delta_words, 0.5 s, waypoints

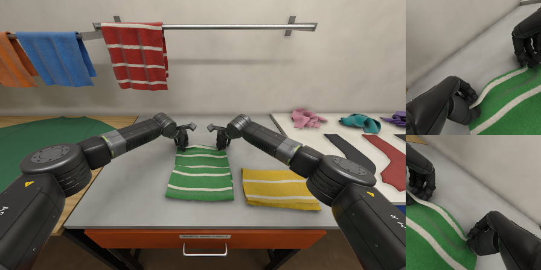R 83 494 555, -13 99 -2, -12 0 99, 0, tips 16 38 125, 21 52 126, 5 50 126, -12 47 122, -27 49 109. L -90 494 553, 13 99 -5, -13 -4 -99, 17, tips 15 -31 125, 21 -62 125, 4 -64 125, -12 -55 122, -28 -60 109. Base. Head 0 30. Camera 680, 0 60 80, 100 0 0

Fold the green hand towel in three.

R right 1 down 2 tipaway 0t505541476i497476488m500488493r500500500l500501500 L left 2 down 3 near 6 tipaway 0 close 17t500490500i500509500m500509500r500509499l500510500 B500500500
